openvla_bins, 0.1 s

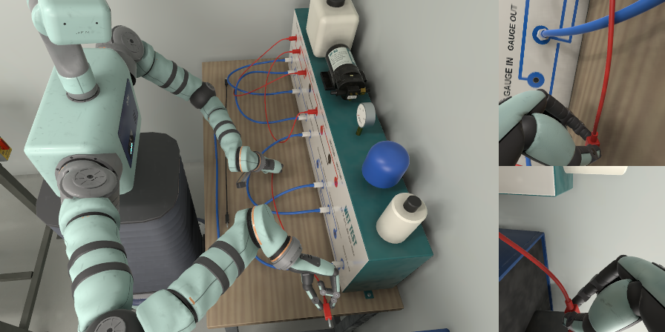R 147 263 655, 22 97 13, 97 -20 -15, 3, tips 12 28 104, 13 49 105, 6 38 55. L 83 12 1190, 8 9 99, -100 -4 9, 1, tips 13 -29 104, 14 -49 105, 6 -37 59. Base. Camera 1011, 0 -57 -82

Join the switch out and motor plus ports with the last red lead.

128 128 128 128 128 128 0 128 128 128 128 128 128 128 128 128 125 123 118 128 128 128 0 128 128 128 128 129 128 128 128 127 128 128 128
